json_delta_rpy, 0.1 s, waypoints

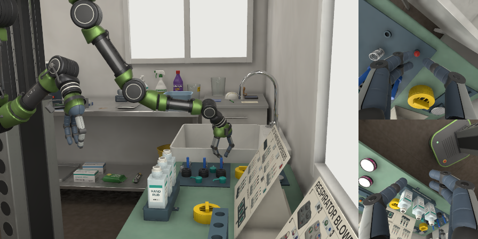R 391 -194 283, 0 0 -100, -91 42 0, 41, tips 0 -30 145, 12 29 147, -12 28 146. L 565 553 57, 0 0 -100, 63 77 0, 16, tips 0 17 145, 12 -17 146, -12 -16 146. Base. Camera 1266 -1051 592, -49 85 -20, 87 50 -2

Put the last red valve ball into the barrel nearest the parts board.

{"right": {"position": {"x": 0.1, "y": -0.2, "z": -0.1}, "grip": 0.32, "thumb": {"thumb_x": 0.0, "thumb_y": 0.3, "thumb_z": -0.1}, "index": {"index_x": 0.0, "index_y": -0.9, "index_z": 0.0}, "middle": {"middle_x": 0.0, "middle_y": 0.1, "middle_z": -0.1}}, "left": {"position": {"x": -0.7, "y": 0.4, "z": -29.7}, "rotation": {"roll": 0.2, "pitch": -0.1, "yaw": 0.3}, "grip": 0.10, "thumb": {"thumb_x": 0.0, "thumb_y": -2.3, "thumb_z": -0.5}, "index": {"index_x": 0.0, "index_y": 1.0, "index_z": -0.2}, "middle": {"middle_x": 0.0, "middle_y": 0.7, "middle_z": -0.1}}, "base": {"forward": -0.1, "left": 0.3, "turn_left": 0.0}}
